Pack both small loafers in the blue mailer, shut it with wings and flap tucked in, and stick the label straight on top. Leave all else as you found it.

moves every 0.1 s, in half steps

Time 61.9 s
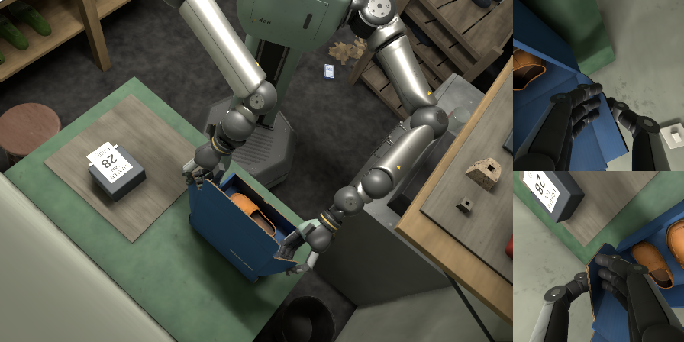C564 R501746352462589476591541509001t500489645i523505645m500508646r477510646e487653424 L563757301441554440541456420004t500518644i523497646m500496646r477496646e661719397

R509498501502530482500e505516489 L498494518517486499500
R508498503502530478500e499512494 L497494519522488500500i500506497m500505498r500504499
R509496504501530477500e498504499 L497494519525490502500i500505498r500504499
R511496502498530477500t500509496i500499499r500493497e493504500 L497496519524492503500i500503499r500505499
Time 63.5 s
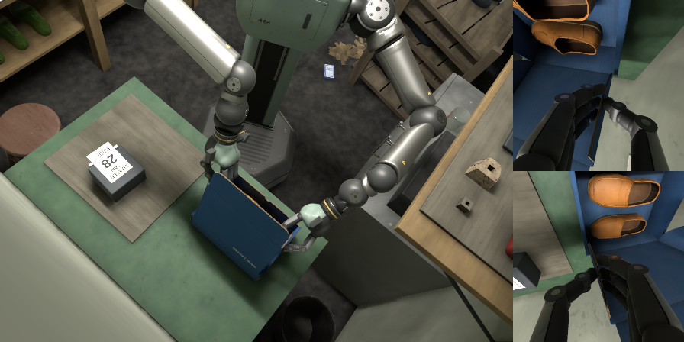C564 R515750354491590457575478438000t500490644i523505645m500507646r477509646e466660428 L561760317427552455561517423000t500515644i523502644m500498646r477498647e666726402

R525520521471512508500e526502486 L506526523488498526500i500502499m500506497r500506497
R526528526473506516500 L510532521481500526500
R525532531472502522500i500498499 L512536518478500524500t500493498i500501500
R525534528472502525500e589500465 L512536515476500523500
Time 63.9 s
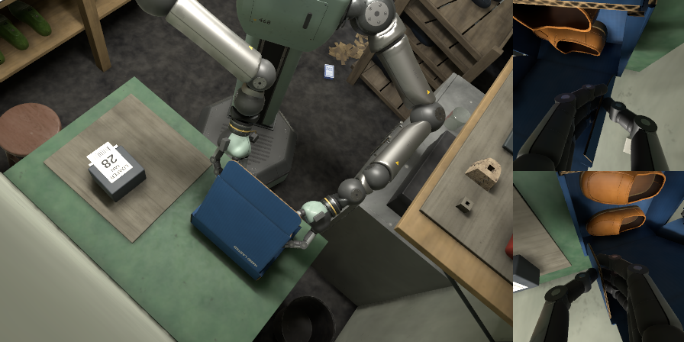C564 R520755359479577440576474440000t500491644i523506646m500507646r477509646e475660423 L563766321420531449558517420000t500514644i523503644m500498646r477498646e673735412

R522530526477500521500e595496471 L510532514478500519500
R514520519484500514500e577494483 L508522510484500514500
R505508510491500506500e546498491 L503512507491500506500
hold
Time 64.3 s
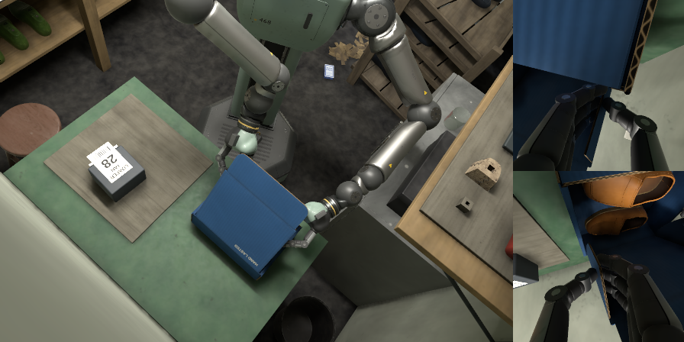C564 R523759362472568432578474443000t500491644i523506646m500507645r477509646e491658420 L565769322418519446557514419000t500515644i523503644m500498646r477498647e674741418

R498498503499500502500
hold
hold
Rt500503499i500498499m500497499r500497499 Lt500487494i500503498m500510495r500510495
Rt500501500i500500501m500500501r500501500 Lt500480490i500507496m500514493r500514493
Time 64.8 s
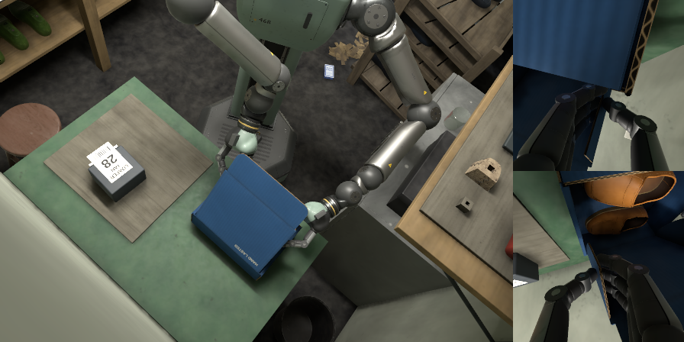C564 R523759362472568432578475443000t500491644i523506646m500507646r477509646e492658419 L565769322418519446557514419000t500514644i523504644m500498646r477498646e674741418

R500496504t500499500i500501500m500501500 Lt500480490i500507496
R501494506i500501500r500501500 Lm500515492
R503490509t500499499i500502499m500501499e508490505 Lr500515492
R507482519t500500499i500502500m500502500r500501500e516476512 Li500501500m500516492
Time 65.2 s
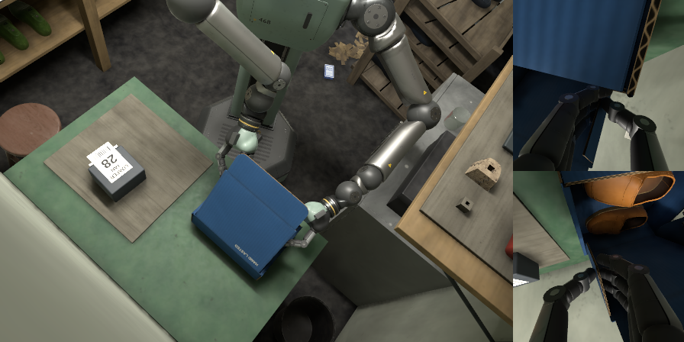C564 R523758363472568432578475443003t500487645i523507646m500508646r477510646e493657420 L565769322418519446557514419000t500513643i523510640m500498647r477498646e675741418

R513468535t500497499i500506500m500505500r500505500e524458522
R516456546500500496500t500491500i500511501m500509501r500509500e505464522
R505460541500502488500t500490501i500512501m500510501r500512500e466478519
R491470530502504478500m500508501r500508500
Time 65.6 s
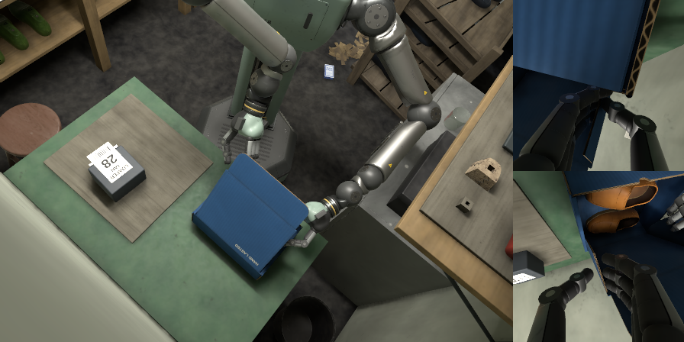C564 R526751370474568432578473443013t500483644i523514646m500514646r477517646e492650425 L565769322418519446556514419000t500513643i523511641m500498647r477498646e674741418

R480478520501506469500r500503500
R477482514501506465500t500498500
R476484511502504461500m500501500
R477486509502504461500m500501500r500499500
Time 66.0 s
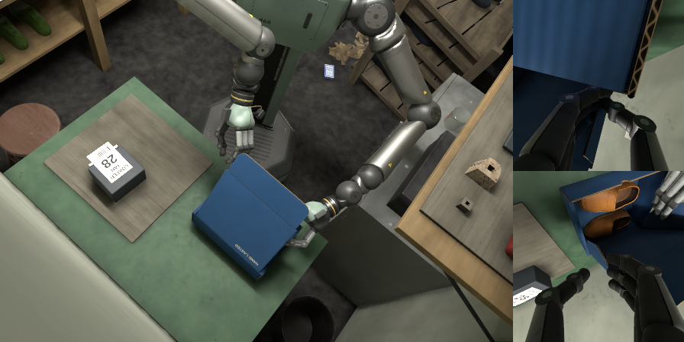C564 R522746374490574434565454439025t500478645i523521647m500520647r477522647e470650432 L565769322418519446557514419000t500512643i523511641m500498647r477498646e675741418

R480486506502504463500
R483486504500504462500e404532553
R486486503500506462500
R487486501502506463500 Lt500482492m500517491
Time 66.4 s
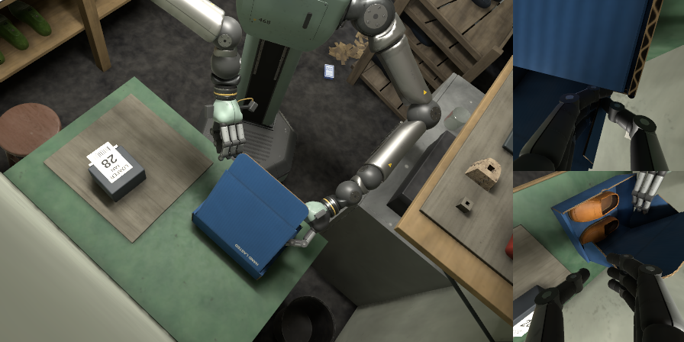C564 R519744374509575435547439436026t500478645i523521647m500521647r477521647e449657443 L565769322418519446557514419000t500512643i523511641m500498647r477498646e675741418

R489486498503504462500
R491486496502504461500
R492488497500504462500
R492488497500504462500
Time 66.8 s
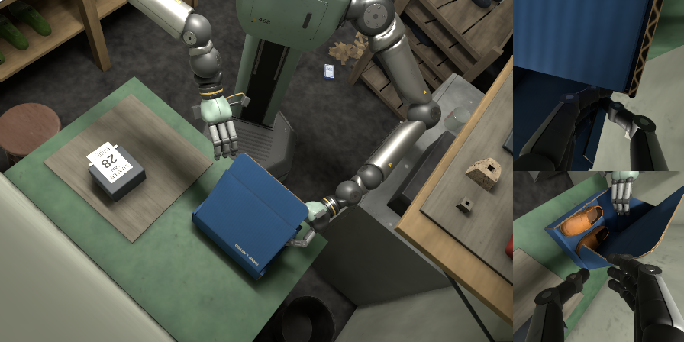C564 R518741374528571436525430433026t500478645i523521647m500521647r477521647e434668454 L565769322418519446557513419000t500512643i523511641m500498647r477498646e675741418

R491486499502504461500
R491486499500506462500e461544549
R492488497500506462500e470542543
R496488495500504462500e477542535
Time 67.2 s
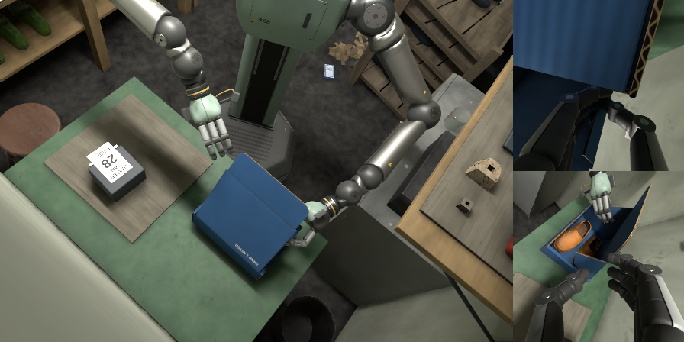C564 R517738373544562435501427432026t500477645i523521647m500521647r477521647e425678464 L565769322418519446557513419000t500512643i523511641m500498647r477498646e675741418

R500488493502504461500
R501488491502504461500
R502490489500504462500
R506490487500506462500
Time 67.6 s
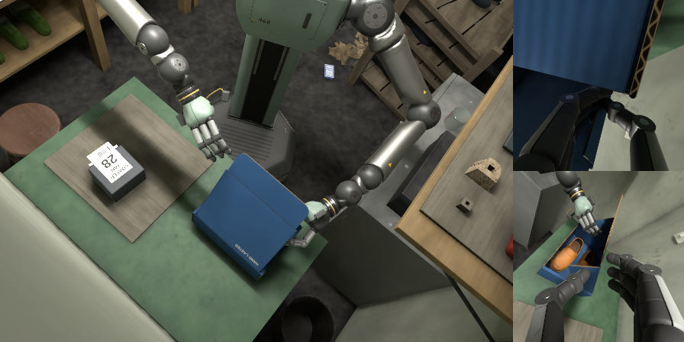C564 R517735370558548434478431431026t500477645i523521647m500521647r477521647e421687470 L565769322418519446557514419000t500512643i523511641m500498647r477498646e675741418

R510488485500506462500 Lt500483492m500518490
R511488483499504464500
R517494480498502470500
R522498476493500481500e507510471
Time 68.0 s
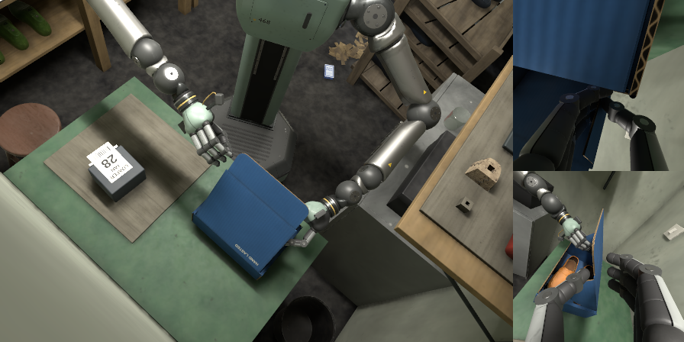C564 R520733366566532432458440432026t500477645i523521647m500521647r477521647e421693469 L565769322418519446557513419000t500512643i523511641m500498647r477498646e675741418

R531504467487496499500e517506451
R533508464481494514500e521502445
R525506473479492522500
R511500486478490524500
